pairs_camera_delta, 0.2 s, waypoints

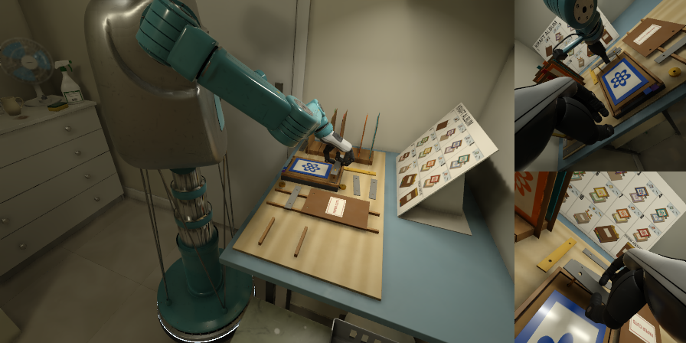R 290 -20 928, 5 82 57, 90 21 -37, 9, tips 18 30 107, 18 63 108, 6 45 63. L 90 -147 1025, 1 85 52, -95 -15 26, 15, tips 15 -32 124, 21 -62 126, 4 -62 125. Base. Camera 540, -1 -85 -52

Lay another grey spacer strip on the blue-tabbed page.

R: position x=-1 y=+1 z=+1 rotation rx=-0.4 ry=-0.1 rz=-0.3 grip=-9 thumb thumb_x=+0 thumb_y=+4 thumb_z=-2 index index_x=+1 index_y=-5 index_z=-2 middle middle_x=+0 middle_y=+0 middle_z=+0 | L: position x=+0 y=+0 z=+0 grip=-1 thumb thumb_x=+1 thumb_y=+0 thumb_z=+0 index index_x=+0 index_y=+0 index_z=-1
